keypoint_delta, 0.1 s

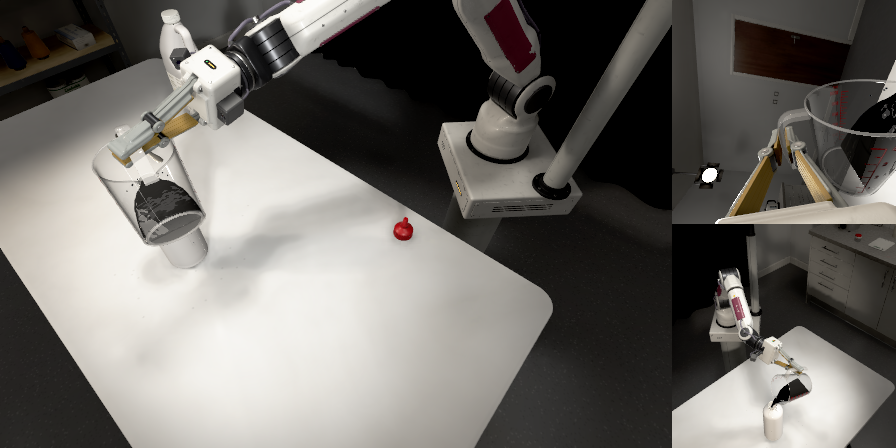R -274 314 379, -61 9 -79, -24 93 28, 7. Camera 691, -1 78 63, 100 1 0

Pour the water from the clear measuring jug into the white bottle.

R499499502498505502502491497
